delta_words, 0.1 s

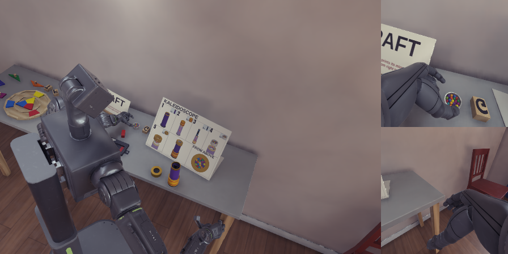R 272 1277 630, -10 79 61, 98 -3 19, 72, tips 12 -3 105, 18 81 106, 3 81 106, -10 82 102, -23 82 89. L -161 1317 1258, 78 62 9, 11 0 -99, 37, tips 13 -6 104, 13 -73 105, 6 -37 63, -9 -34 55, -18 -33 50. Base. Camera 2128, 10 72 69, 99 -14 0

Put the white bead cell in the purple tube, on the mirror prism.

R right 0 open 1t500499500i500500500m500500500r500499500l500500500 L right 13 down 23 away 1 tipaway 0 close 6t500495500i500505500m500500499r500500500l500500500 B500500500
